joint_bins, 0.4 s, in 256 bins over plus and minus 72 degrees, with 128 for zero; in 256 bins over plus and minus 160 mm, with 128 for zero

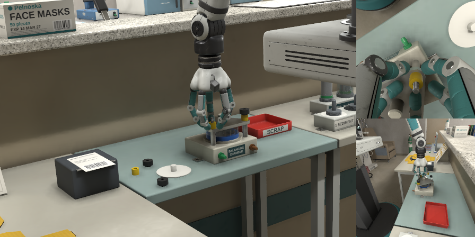R joints -9 45 113 0 23 4, 524 72 109, 0 0 -100, 100 8 0, 37, tips 0 -26 147, 25 -8 147, 15 21 147, -16 21 146, -25 -8 147. Torso joints 799. Base. Camera -678 972 532, 81 -53 -26, -56 -82 -6

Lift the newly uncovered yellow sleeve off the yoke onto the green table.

128 128 128 128 128 128 47 128 133 129 124 130 128 125 125 128 131 126 128 132 129 128 128 128 128 128
